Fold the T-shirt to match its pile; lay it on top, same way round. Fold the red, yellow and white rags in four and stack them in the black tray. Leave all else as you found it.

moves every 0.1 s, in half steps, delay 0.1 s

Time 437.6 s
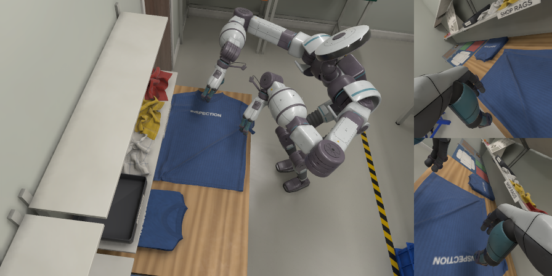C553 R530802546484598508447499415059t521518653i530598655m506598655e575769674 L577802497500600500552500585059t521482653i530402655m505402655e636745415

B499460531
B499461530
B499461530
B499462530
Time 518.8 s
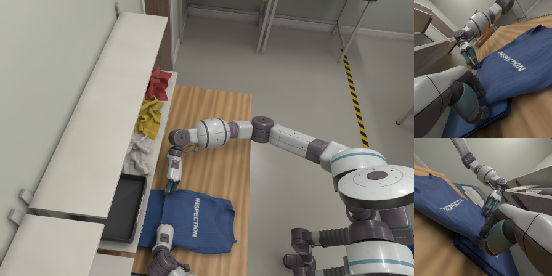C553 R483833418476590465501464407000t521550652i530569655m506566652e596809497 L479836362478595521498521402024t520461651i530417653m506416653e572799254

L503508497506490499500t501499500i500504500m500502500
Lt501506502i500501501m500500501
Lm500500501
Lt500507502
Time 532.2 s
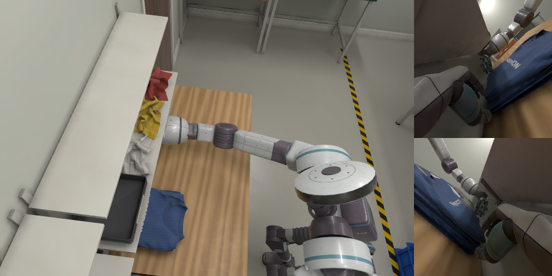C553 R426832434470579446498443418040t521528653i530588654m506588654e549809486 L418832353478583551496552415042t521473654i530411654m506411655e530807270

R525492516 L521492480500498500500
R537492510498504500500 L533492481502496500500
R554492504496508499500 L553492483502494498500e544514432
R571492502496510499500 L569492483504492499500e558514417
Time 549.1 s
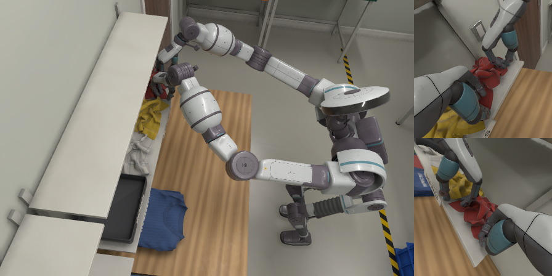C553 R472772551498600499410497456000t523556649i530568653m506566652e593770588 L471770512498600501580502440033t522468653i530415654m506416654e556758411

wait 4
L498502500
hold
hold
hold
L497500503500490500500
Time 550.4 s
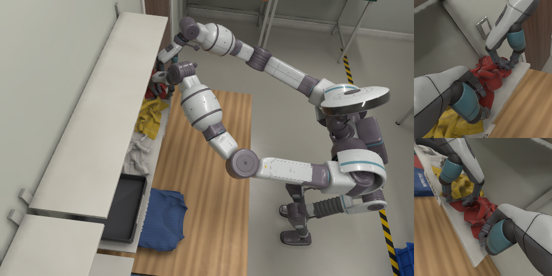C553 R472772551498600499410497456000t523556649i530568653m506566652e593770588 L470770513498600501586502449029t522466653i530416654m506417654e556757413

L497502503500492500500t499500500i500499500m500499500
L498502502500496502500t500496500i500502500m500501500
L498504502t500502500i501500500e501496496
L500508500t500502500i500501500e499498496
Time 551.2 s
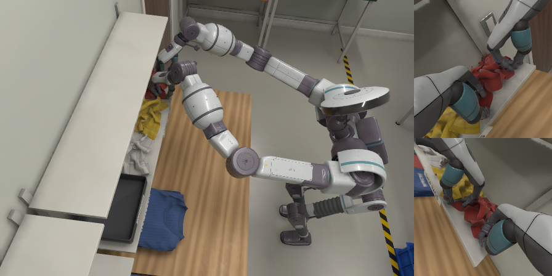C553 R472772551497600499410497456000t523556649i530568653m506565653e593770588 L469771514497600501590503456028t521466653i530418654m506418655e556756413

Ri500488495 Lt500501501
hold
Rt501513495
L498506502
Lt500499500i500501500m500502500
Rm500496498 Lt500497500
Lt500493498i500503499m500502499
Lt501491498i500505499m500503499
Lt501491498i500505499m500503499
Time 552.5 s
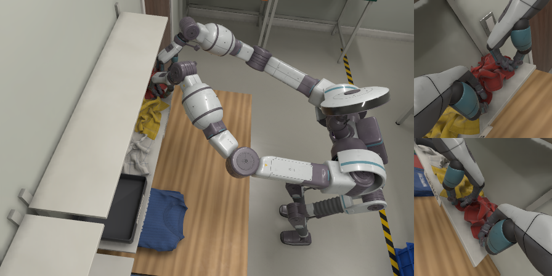C553 R472772551498600499410497456000t522556650i531568653m506565653e593770588 L469772514497600501590503456003t523450650i530428652m506424653e556757413

Lm500504499
Lt500495498i500505499m500503499
Lm500502500
Lt501493498i500507499m500503500
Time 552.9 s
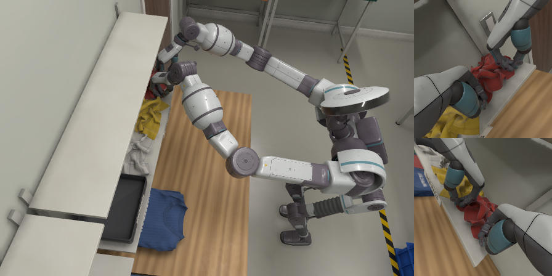C553 R472772551498600499410497456000t522556650i531568653m506565653e593770588 L469772514497600501590503456000t523445649i530431652m506430652e556757413

Lt501491497i500508498m500503500
Lt501490496i500509497m500503499
Lt501489496i499510496m500504499
Lt501489496
Lt502488495
Lt502488495i500511496m500502499
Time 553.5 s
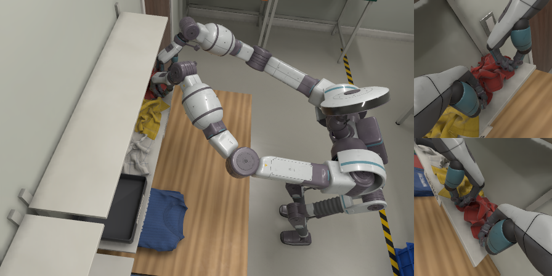C553 R472772551498600499410497456000t522556650i531568653m506565653e593770588 L469772514497600501590503456000t522444649i530432653m506434651e556757413

hold
hold
Lt502487495
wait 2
R500498500 L500498500i499512496m501503500
R500492500 L500492500
R500488500 L502488500t502487495
R502488500t502513495 L502486500t502486495i499513495m500503499
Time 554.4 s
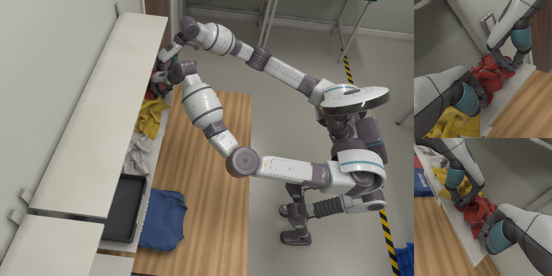C553 R472770551498600499410497456000t522556649i531568653m506565652e592769588 L469771514497600501590503456000t522444650i530432654m507435652e556756413

R502486500 L502486500
R502486502 L502486500
R502486500 L502488500t503486494i500514495m500502499
R502488500i499487495 L502490498t500508503i501499501m499497502
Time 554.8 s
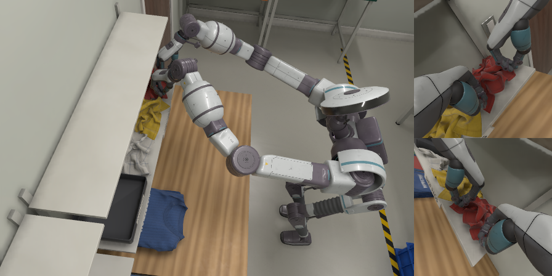C553 R473768551498600499410497456000t522557650i531568653m506565652e592768588 L470767514497600501590503456000t521443650i529431654m506436652e557754414

R502488500 L502490498t500505503i501502501m499500502
R502490500 L500488500t500504503i500504500m500501502
R500494500i498487495m500497499 Lt500502501i500503500m500499501
R500498500 L500498500t501490497i499508497m501503499
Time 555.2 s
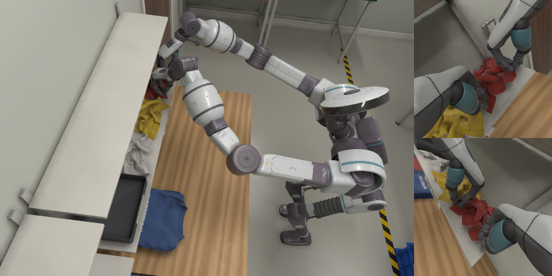C553 R473765551498600499410497456000t522557650i531569653m506562651e592767587 L470765514497600501590503456000t521449653i530433655m506436654e557753415

Lt502481493i499513495m500506497
Rt503513495i499486495 Lt503477490i499516493m501508496
Lt502485494i500511496m500504498
Lt502494498i500506498m500501500
Rt503514494i500485494m500498499 L502500500t501497499i501504499m499500500
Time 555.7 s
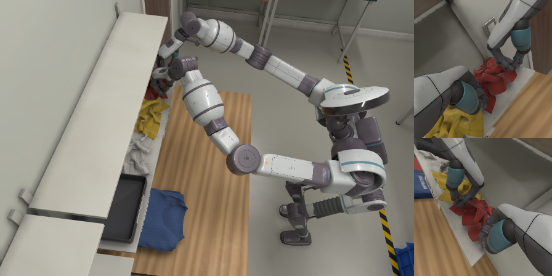C553 R473765551498600499410497456000t521557650i529569654m506562651e592767587 L470765514497600501590503456000t521446652i530434655m506438653e557753415

L504498499502498502500t501501499i500501499m500498500
L509496498503498507500t500504500i500499500m500496501
L513494495504496509500t500509501i500493501m500492501
L520494494506494512500t500506501i500496501m500495501
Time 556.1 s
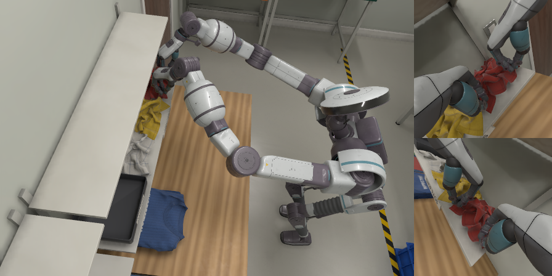C553 R473765551498600499410497456000t522557650i530568654m506561651e592767587 L472764514493600503590508458000t521451652i530432655m506433654e556754411

L522494495507494514500t500507500i500494500m500494500
L523496497507494514500t500502500i500499500m500498500
L522498495507492516500t500505500i500496500m500495500
L521500497507492516500t501502500i500498500m500498500
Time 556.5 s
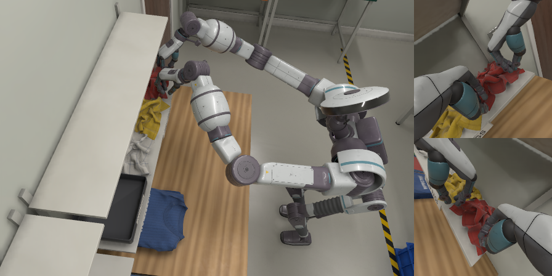C553 R473765551498600499410497456000t522557650i530568654m506561651e592767587 L476763513481598507591520464009t520457653i530427655m505428655e556758402

L519500496507494516500t501505500i500495499m500495500
Ri499486494 L517502498507494516500t501501500i500499499m500498500
Rt501506497i500491497m500501501 L515508497506492518500t500504501i500496500m500495500
Rt500499500i500496499m500503502 L515514499507492522500t500502500i500498500m500497500e500518471
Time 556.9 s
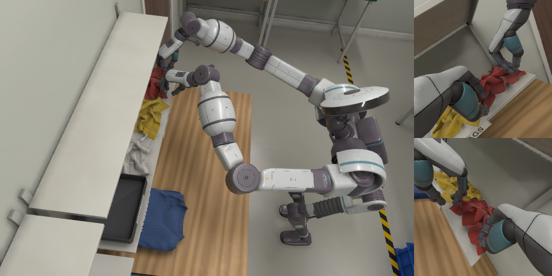C553 R473765551498600499410497456000t522557650i530568654m506562652e592767587 L479763512468594511589534470017t521461653i530424654m505423655e556761396

Rt499492502i500501501m500505503 L515520499507492522500t500505500i500495500m500495500e502518472
Ri500501500 L515522499507492522500t500502500i500499500m500499500e501526478
Ri500501500 L515522499505494522500t500504500i500496500m500496500
Rt501504498i500497498m500499499 L513530499504494519500t500502500m500498500
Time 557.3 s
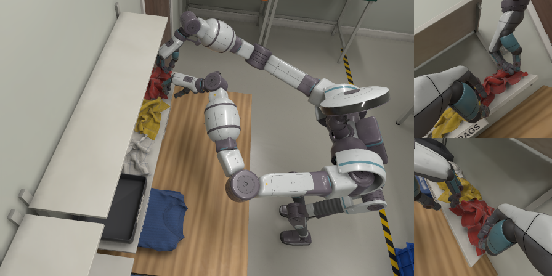C553 R473766551498600499410497456000t521549652i531569654m506566654e592767587 L482768512452587513584550477025t521465653i530420655m505420655e556767391

Rt502514494i499490496m500495497 L508524502505496515500t500505500i500495500m500495500
Rt503521492i499486495m501493497 L506524501504496509500t500502500i500498500m500499500
Rt500492503i500503502m500500502 L500520500501498504500t500504500i499496500m500496500
Rt500494503i500501502m500501502 L495518503t500506500i499494500m500494500
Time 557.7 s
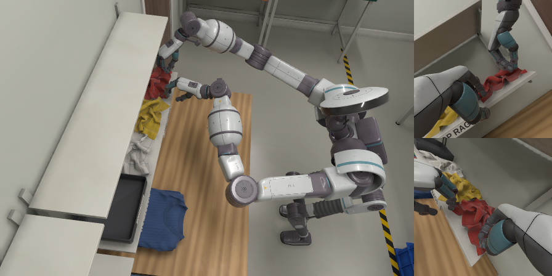C553 R473765551498600499410497456000t521554650i531567654m506563653e592767587 L483772512444582514580557481032t521468653i530416654m505416655e557772389

Rt500495502i500499501 L489514504t500510500i500491500m500490500
Rt500500501 L487512503t501511500i500490500m500489500
L485512503
Rt500499500i499498500 L485508503i500496500e501498504
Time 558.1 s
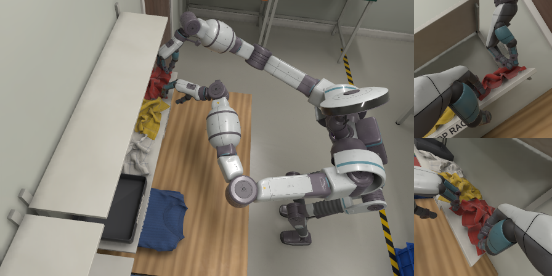C553 R473765551498600499410497456000t521549653i531566655m506564655e592767587 L481775513445582514580557480053t521478653i530405655m505405655e557773390

Rt501509497i499492497m500497498 L491504502t500502500
Rt502518493i499486494m501494497
Rt503522491i499484493m501493496
Rt502513495i499490496m500497498
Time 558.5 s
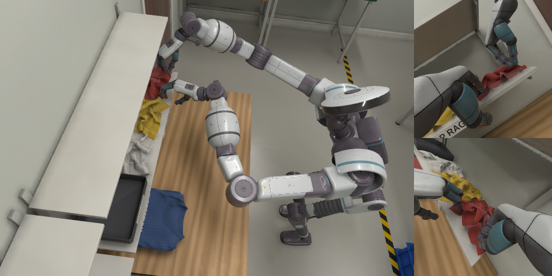C553 R473765551498600499410497456000t521552652i530563654m506561653e592766587 L479776513445582514580557480058t522481653i530403654m505403655e557773391

Rt501504498i500496498m500499500 L500502500
Rt500497500i501500500m500502501 L500506500
L500508500
L500506500
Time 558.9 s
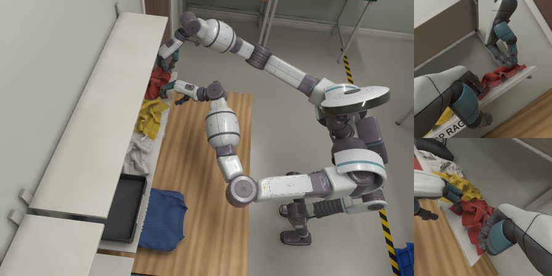C553 R473765551498600499410497456000t520549652i531564654m506563654e592766587 L479777513445582514580557480058t522481653i530403654m505403655e557774390

Ri499499500
Rt501506498i499496498m500498499
Rt502515495i499490496m500495498 L500500500
Rt503521492i499486494m500493497
Rt502512496i499492497m500497499
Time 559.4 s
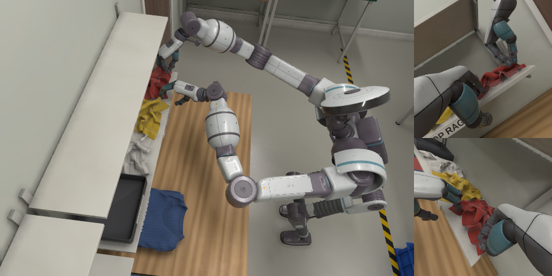C553 R473765551498600499410497456000t520551651i531563654m506562653e592766587 L479777513445582514580557480058t522481653i530403654m505403655e557774390

Rt501504499i499497499m500499500
Rt500497501i499502501m500502501 L502500500
hold
hold
hold
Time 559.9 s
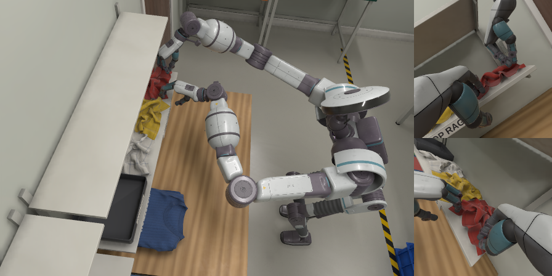C553 R473765551498600499410497456000t520549652i531565655m506563654e592766587 L479777513445582514580557480058t522481653i530403654m505403655e557774390

Rt501503498i500497498m500499499 L500502500
Rt502512495i499491496m501496498
Rt503521491i499486493m501493496 L500502500
Rt502513495i499491496m500496498
Rt501505499i500497499m500499500
Rt501497501i500502501m500501501
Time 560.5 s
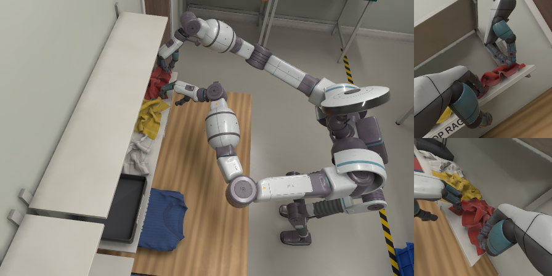C553 R473765551498600499410497456000t520552650i531562653m506562653e592766587 L479777513445582514580557480058t522481653i530403654m505402655e557774390

Rt500496501i500502501m500501501 L500502500
L500504500
hold
Rt501508498i499494498m500498499
Rt503518494i499488495m500495497 Lm501501500
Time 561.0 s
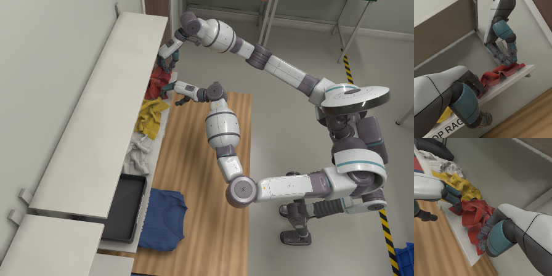C553 R473765551498600499410497456000t520549651i531564654m506563654e592766587 L480778513444582514580557480059t522481653i530403655m505402655e557774390

Rt503521492i499486494m501494496
Rt502513495i499491496m501496497
Rt501504498i498497498m500499499 L498504502
Rt500496501i498502501m499501501 L498506502m500502500
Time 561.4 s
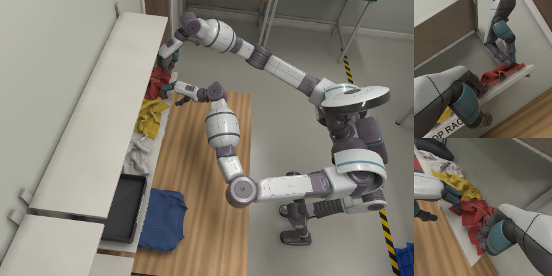C553 R473765551498600499410497456000t520553651i532562654m506562653e592766587 L480778513444582514580557480059t521481653i530403655m506402655e557775390

Rt500496501m499501501
hold
hold
R502500500500502502500i500501500m500501500
R508496502497504503500t501498501i500503500m500503500
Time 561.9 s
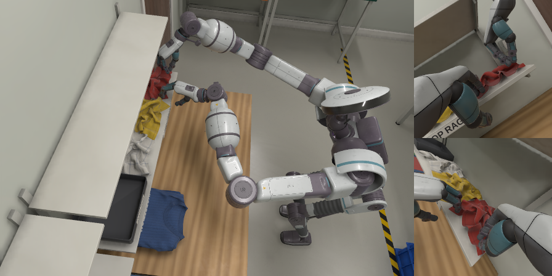C553 R473765551498600499410497456000t520549651i531564655m505563654e592766587 L479778513444582514579558480059t521481653i530402655m506402655e557775390

R511494505496506507500t501494501i500509500m500508500 Li500501500
R515492505495508511500t501496501i500506500m500506500
R520492504495508513500t500495500i500507500m500507500 Lm499503499
R522494503493508515500t500498500i500503500
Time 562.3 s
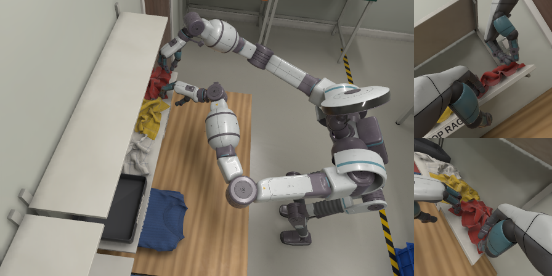C553 R475764552492600497409491460005t521545652i531571655m505569654e596769592 L479778513444582514579558480059t521481653i530402655m506402655e557775390

R521498505493510515500t500495500i500505500m500506500
R520498504495510515500t501497501i499502500m500503501
R518500502495510513500t501495501i499504500m500505501 Li500502500
R516502502495510513500t501498501i499502500m500502500 Lm501503500
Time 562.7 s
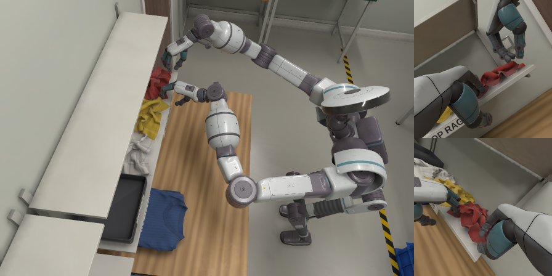C553 R480762552479598493408478468015t521540653i530576655m505576655e605776601 L479778513444582514579558480059t521481653i530402655m505403654e557775390

R516502504495510515500t500495500i500505500m500505500
R516506504494510517500t500499500i500501500m500501500
R514510503496510520500t500497500i500503500m500504500
R512516503496510520500t500499500i500501500m500501500
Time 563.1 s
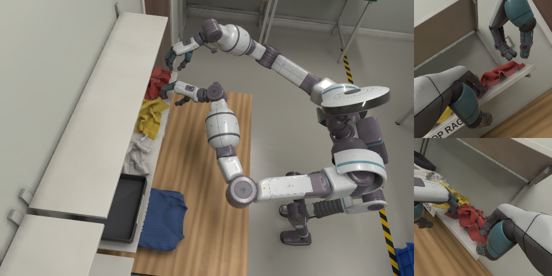C553 R483763553467594492409466477023t521536653i530579655m505579655e613782607 L479778513444582514579558480058t521481653i530403655m506403654e557775390

R512520503496510520500t500496500i500504500m500505500e545526529 Lm500502500
R514522503496510520500t500499500i500501500m500501500
R514524501496510520500t500496500i500504500m500504500
R510526500496510518500t500499500i500501500m501501500
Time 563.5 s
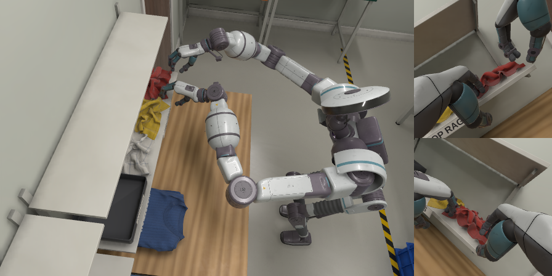C553 R486767553453588492414452485028t521534653i530582655m505583655e622788613 L479778513444582514579558480058t521481653i530403655m506403654e557775390

R506526501499508514500t500495500i500504500m501504500
R504524501500506510500t500499500i500501500m500501500 Lm500502500
R502520500499504506500t500496500i500504500m500504500 Lm500502501
R500516500t500494500i500506500m500506500 Li500502501
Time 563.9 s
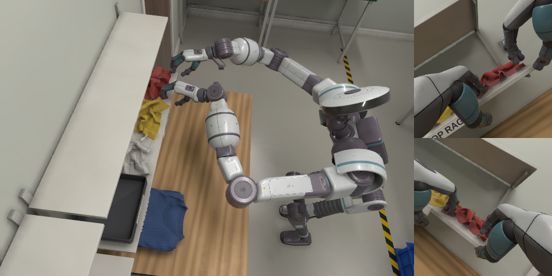C553 R487771554444583494418444491035t521531653i530585655m506586655e627792615 L479778513444582514579558480058t521481653i530403655m506403654e557775390

R494516501500500502500t500490500i500509500m500509500
R488514499t501489500i500511500m500510500
R484514498t501491500m500508500
R482512500 Li500502499
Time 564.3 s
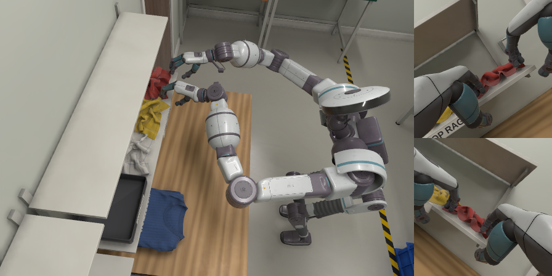C553 R486774553443582494419442491052t521522653i530594655m506595655e627794614 L480777513444582514579558480058t521481653i530403655m506403655e557775390

R482510500t500498500 Lm500502499
R482508500
R484506500
R488506499 Li500501500
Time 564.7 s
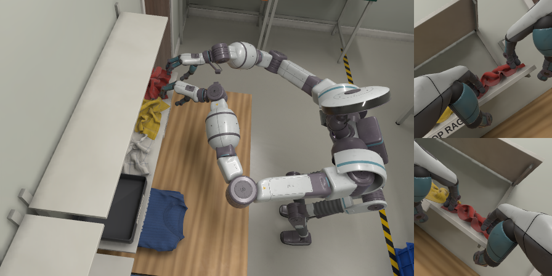C553 R482776553443582494419443491062t521517653i530599655m506599655e624795612 L479778513444582514579558480058t521481653i530403655m506403654e557775390

hold
Lm500501500
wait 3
Li500501500
hold
R498502502
hold
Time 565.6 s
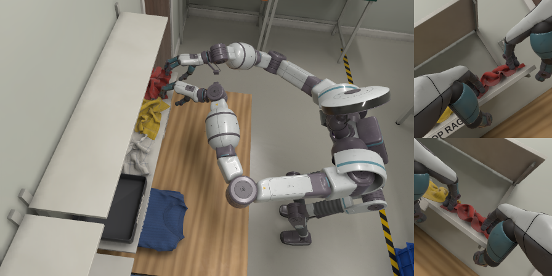C553 R481777553443582494419442491062t521517653i530599655m506599655e623795612 L479778513444582514579558480058t521481653i530403655m506403654e557775390

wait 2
R500506500
R500510500
R498510500 Li501500500
R498504500
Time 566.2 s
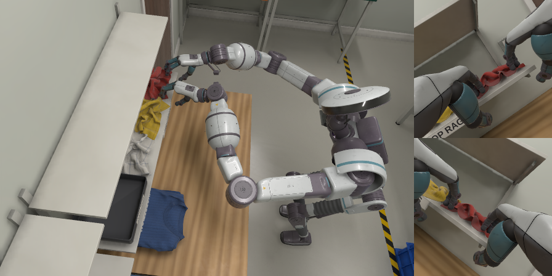C553 R481778553443582494419442491062t521517653i530599655m506599655e624796612 L480778513444582514579558480058t521481653i530403655m506403654e557775390

hold
hold
R500504500 Li499501499
R498506500
Li499501500
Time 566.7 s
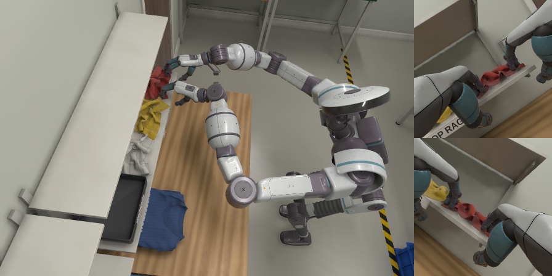C553 R481778553443582494419442491062t521517653i530599655m506600655e624796612 L479778513444582514579558480059t521481653i530402654m506403654e557775390

R498504502
hold
Lm500502500
Rm500499500
R498506500
Rm500498500
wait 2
R504506501m500497499 L502506498
